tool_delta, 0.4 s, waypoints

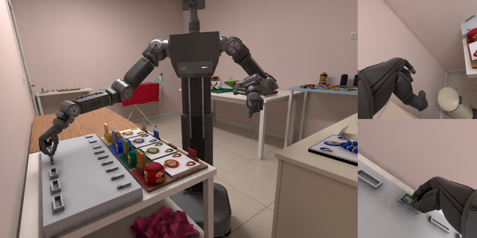R -557 337 773, 5 98 -17, -83 -5 -56, 0, tips 13 33 104, 20 45 105, 6 45 105, -8 34 52, -17 33 47. L 284 225 788, -10 93 -36, 25 37 89, 32, tips 13 -9 91, 13 -70 92, 6 -37 62, -8 -34 55, -18 -33 49. Base. Camera 378, -1 27 96, 100 5 0

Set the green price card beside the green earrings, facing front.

R503500486t501510496i499494498m499495497r500500497l500501497 L500500500500500500499t500500501i500500500m500500500r500499500l500500500 B500500500
